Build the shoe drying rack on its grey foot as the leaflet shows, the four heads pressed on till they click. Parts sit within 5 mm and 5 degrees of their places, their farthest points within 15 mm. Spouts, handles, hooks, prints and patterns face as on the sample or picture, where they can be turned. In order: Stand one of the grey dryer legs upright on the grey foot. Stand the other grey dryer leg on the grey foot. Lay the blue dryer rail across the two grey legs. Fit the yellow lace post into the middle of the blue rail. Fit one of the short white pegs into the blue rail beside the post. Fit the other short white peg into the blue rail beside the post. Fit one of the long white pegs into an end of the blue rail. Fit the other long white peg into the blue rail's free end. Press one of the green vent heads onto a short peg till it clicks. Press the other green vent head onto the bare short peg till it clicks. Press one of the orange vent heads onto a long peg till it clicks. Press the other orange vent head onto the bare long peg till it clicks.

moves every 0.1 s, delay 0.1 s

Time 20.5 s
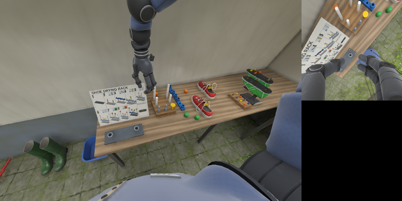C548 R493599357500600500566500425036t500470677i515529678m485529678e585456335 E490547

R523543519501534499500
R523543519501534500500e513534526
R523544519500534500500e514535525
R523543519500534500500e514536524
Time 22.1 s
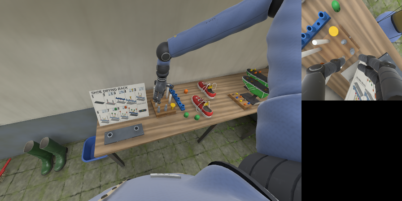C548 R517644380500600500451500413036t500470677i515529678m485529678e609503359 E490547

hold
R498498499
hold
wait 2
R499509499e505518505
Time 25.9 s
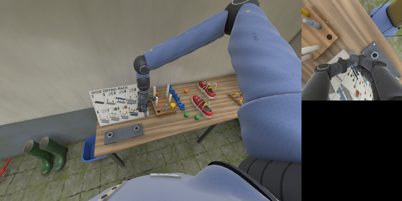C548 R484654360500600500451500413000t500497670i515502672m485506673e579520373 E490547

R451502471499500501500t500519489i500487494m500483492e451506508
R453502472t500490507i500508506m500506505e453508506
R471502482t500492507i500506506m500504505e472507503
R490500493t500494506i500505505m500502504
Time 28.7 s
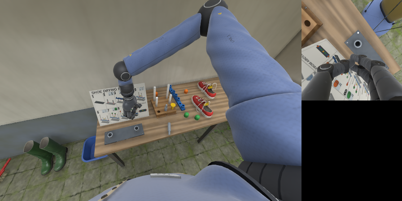C548 R467656350499600499451498413000t500496672i515506676m485506676e560522376 E490547

R500498499t500495502i500504502m500504502
R504494498500504500500t500488502i500510502m500510502
R510491497500508500500t500477503i500521503m500521503
R518493497500512500500t500473503i500525502m500525502
R526497496500515499500t500479502
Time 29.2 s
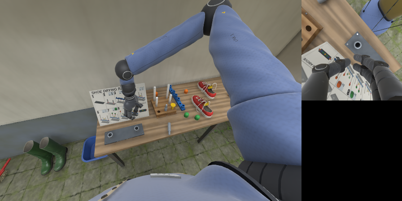C548 R471653349499600499442498419024t500476675i515523679m485523679e566521375 E490547

R533502495500518499500t500489501e532505498
R537507494500519499500t500497500i500503499m500503499e535506497
R540510494500519499500
R541511494500519499500t500501500i500499499m500499499
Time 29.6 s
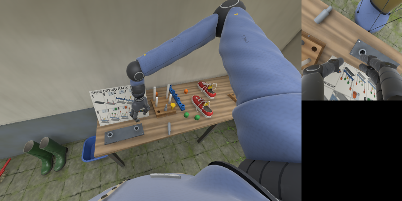C548 R487656347499600499422499438044t500466676i515532679m485532678e580523374 E490547

R541512494500519499500
R542514494500519500500t500501501m500499500e543513491
R542515493500519500500
R542515493500519499500i500499500
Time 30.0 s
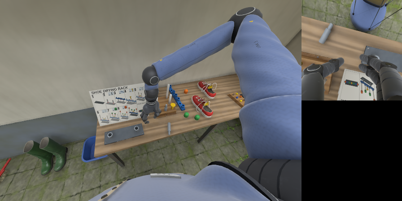C548 R505662345499600500407499463043t500467676i515532678m485532678e598529371 E490547

R542516494500519499500t500501500m500499500
R542516494500518499500e545515484
R541516494500519499500e543514483
R540516494500519499500e543515481
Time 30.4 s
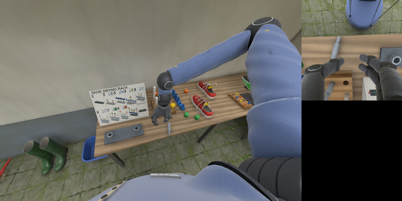C548 R523670343500600499400499490041t500467677i515531678m485531678e616536364 E490547

R535514494500517499500e540514481
R530512495500515499500e534513482
R521508497501512499500e526510486
R514506497501509499500e518508490
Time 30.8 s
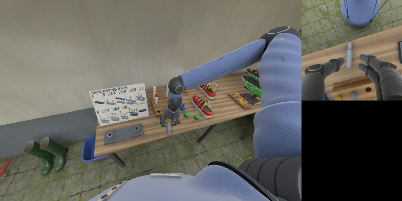C548 R536675341500600500401500513041t500467677i515531678m485531678e630541357 E490547

R507503498e511503494
R502500498500501500500
R499498499
hold
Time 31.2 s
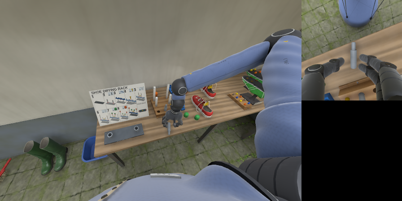C548 R538676341500600500401500517041t500467677i515531678m485531678e632541356 E490547

R498500499
R496507497500497500500
R494515495500495500500
R494518496500495500500
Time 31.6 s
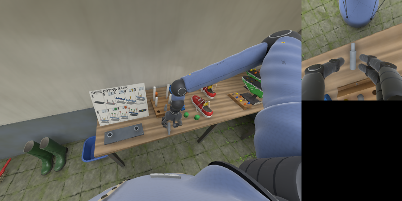C548 R537680340500600500401500513041t500467677i515531678m485531678e630544358 E490547

R496517497
R498515498501499500500e502520500
R499513498e509525495
R500507499e510518495
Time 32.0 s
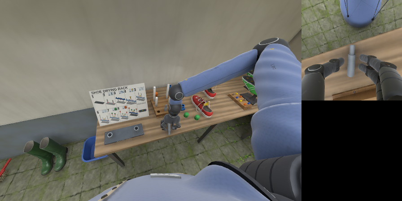C548 R536687339500600500401500511041t500467677i515531678m485531678e630552359 E490547

R500502499500500500500e506507497
Re504502498
hold
hold
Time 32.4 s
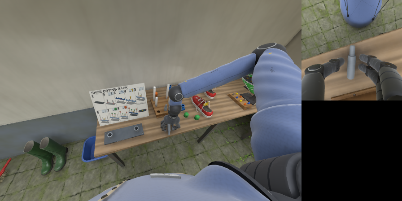C548 R536688339500600500401500511041t500467677i515531678m485531678e630554358 E490547

R500500499
R500502499
R499503499
R499503499
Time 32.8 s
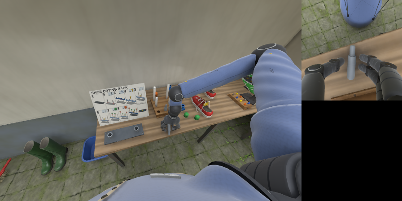C548 R536689339500600500401500511041t500467677i515531678m485531678e630555358 E490547

R499503499
R499499499
Rt500501500
hold
hold
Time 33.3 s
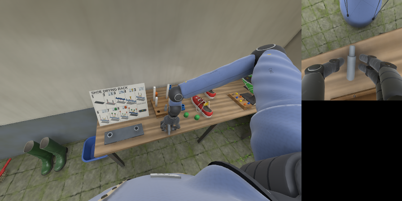C548 R536689339500600500401500511040t500468676i515531678m485531678e630555358 E490547

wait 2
R500499499t500502500i500497500m500497500
Rt500505500i500495500m500495500
Rm500495500
Rt500505500i500495500m500495500
Rt500505500i500495500m500495500
